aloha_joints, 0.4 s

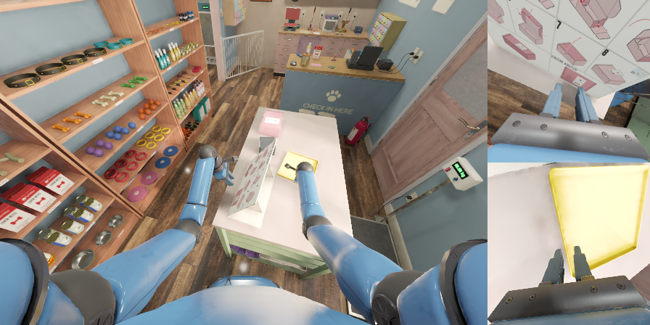R joints 9 28 56 -8 -63 110, 669 -335 905, 34 -18 -92, 82 -42 39, 22. L joints -7 26 82 23 -104 103, 581 68 1026, 0 -39 -92, -100 1 0, 28. Torso joints 816. Base. Head 0 50. Camera 108 0 1738, 64 0 -77, 0 -100 0
[-0.122, 0.451, 1.434, 0.408, -1.815, 1.796, 0.30, 0.155, 0.497, 0.978, -0.137, -1.101, 1.924, 0.24, 0.816, 0.000, 0.000, 0.000, 0.002, 0.872]

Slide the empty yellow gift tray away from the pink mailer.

[-0.122, 0.450, 1.435, 0.408, -1.815, 1.796, 0.30, 0.159, 0.558, 0.811, -0.126, -1.036, 1.927, 0.08, 0.816, 0.000, 0.000, 0.000, 0.003, 0.872]
